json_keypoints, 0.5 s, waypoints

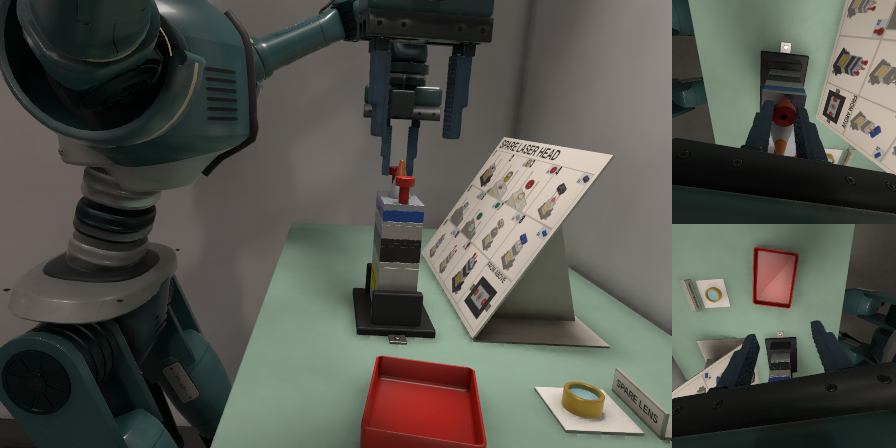R 352 -247 294, 1 0 -100, -99 -17 -1, 60. L 376 42 221, 0 0 -100, 99 -12 0, 24. Base. Camera 276 -717 304, 1 97 -22, 100 0 5
{"right": {"points": [350.4, -247.6, 413.8, 390.9, -240.4, 294.2, 312.3, -253.8, 293.3]}, "left": {"points": [375.1, 42.7, 341.4, 397.5, 39.6, 221.5, 353.6, 45.0, 221.3]}, "base": [0.0, 0.0, 0.000]}

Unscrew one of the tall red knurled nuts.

{"right": {"points": [350.9, -247.4, 413.3, 391.4, -240.2, 293.7, 312.8, -253.6, 292.9]}, "left": {"points": [375.6, 41.4, 340.4, 403.2, 37.5, 220.5, 348.8, 44.5, 220.3]}, "base": [-0.5, 0.0, 0.000]}
